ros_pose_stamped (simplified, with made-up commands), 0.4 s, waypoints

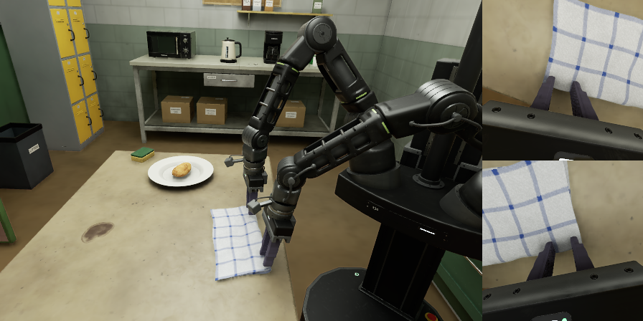R 336 -422 24, 0 0 -100, -60 -80 0, 30. L 477 -238 27, 13 -9 -99, -60 -80 0, 30. Camera 977 112 618, -66 -61 -44, -69 72 4
right_pose: {position: {x: 0.3361, y: -0.4220, z: 0.0238}, orientation: {x: -0.949, y: 0.316, z: -0.001, w: 0.000}}
right_gripper: {position: 0.0301}
left_pose: {position: {x: 0.4775, y: -0.2385, z: 0.0268}, orientation: {x: 0.946, y: -0.316, z: 0.075, w: 0.023}}
left_gripper: {position: 0.0302}

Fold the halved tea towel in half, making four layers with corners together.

right_pose: {position: {x: 0.3292, y: -0.4175, z: 0.0178}, orientation: {x: -0.949, y: 0.316, z: 0.000, w: 0.000}}
left_pose: {position: {x: 0.4720, y: -0.2354, z: 0.0188}, orientation: {x: 0.946, y: -0.316, z: 0.075, w: 0.023}}
